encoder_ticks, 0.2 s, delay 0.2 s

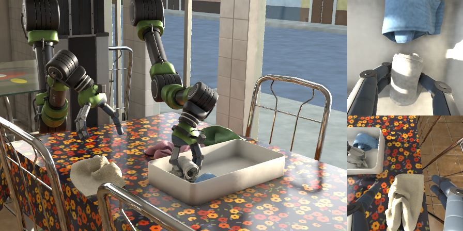R joints 12 14 125 49 -112 88, 570 -230 941, 56 0 -83, 12 -99 8, 109, tips 0 -64 145, 12 63 147, -12 62 146. L joints -15 41 63 37 -87 106, 699 -9 815, 10 0 -99, -1 -100 0, 20, tips 0 18 145, 12 -18 146, -12 -19 147. Torso joints 513. Base. Camera 1882 -880 1391, -79 55 -26, 57 82 2
2184,2202,3475,2603,774,3047,109,0,-64,145,12,63,147,-12,62,146,1877,2509,2765,2468,1060,3253,20,0,18,145,12,-18,146,-12,-19,147,513,0,0,2048

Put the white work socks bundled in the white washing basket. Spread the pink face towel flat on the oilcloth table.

2184,2202,3475,2602,775,3047,110,0,-64,145,12,63,147,-12,63,146,1877,2509,2757,2468,1068,3248,18,0,17,145,12,-17,147,-12,-18,147,513,0,0,2048
